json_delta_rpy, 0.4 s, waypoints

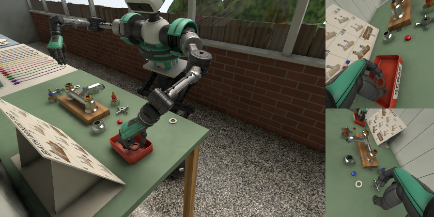R 524 -292 1001, -1 0 -100, 70 71 -1, 31, tips 15 23 124, 24 70 125, 6 70 125, -10 40 66, -21 39 60. L 643 414 879, 0 0 -100, -61 79 0, 25, tips 15 -24 124, 24 -63 125, 6 -65 126, -10 -43 56, -22 -42 51. Base. Camera 943 839 1380, -61 -56 -56, -66 75 -4

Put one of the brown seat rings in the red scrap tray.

{"right": {"position": {"x": -0.2, "y": 0.3, "z": 0.0}, "rotation": {"roll": -0.2, "pitch": -0.2, "yaw": -0.4}, "grip": 0.32, "thumb": {"thumb_x": 0.2, "thumb_y": 0.3, "thumb_z": 0.1}, "index": {"index_x": 0.1, "index_y": -0.5, "index_z": 0.0}, "middle": {"middle_x": 0.0, "middle_y": -0.7, "middle_z": 0.0}, "ring": {"ring_x": -0.1, "ring_y": 0.2, "ring_z": -0.9}, "little": {"little_x": 0.3, "little_y": -0.1, "little_z": 0.0}}, "left": {"position": {"x": -0.1, "y": 0.3, "z": -10.9}, "rotation": {"roll": 0.2, "pitch": 0.1, "yaw": 0.9}, "grip": 0.11, "thumb": {"thumb_x": -0.3, "thumb_y": -7.7, "thumb_z": -2.0}, "index": {"index_x": -0.3, "index_y": 2.3, "index_z": 0.0}, "middle": {"middle_x": -0.6, "middle_y": 5.8, "middle_z": -2.3}, "ring": {"ring_x": -0.2, "ring_y": -0.2, "ring_z": -0.1}, "little": {"little_x": 0.7, "little_y": 0.0, "little_z": 0.8}}, "base": {"forward": 0.2, "left": -0.4, "turn_left": 0.0}}
